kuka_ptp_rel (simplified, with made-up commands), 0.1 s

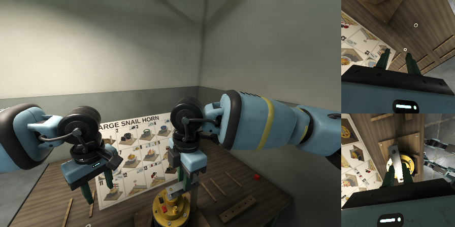R joints 137 19 -92 95 -73 92 140, 481 -38 160, 0 0 -100, -90 -43 0, 21. L joints 135 45 -92 111 -77 94 -61, 467 199 142, 0 1 -100, -80 60 0, 44. Torso joints 372. Base. Camera 220 0 465, 94 0 -34, 0 -100 0

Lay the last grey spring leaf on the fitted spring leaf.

R: PTP_REL {A1 0.02, A2 0.08, A3 -0.04, A4 0.30, A5 -0.23, A6 -0.16, A7 0.19}
R: GRIP(13.0)
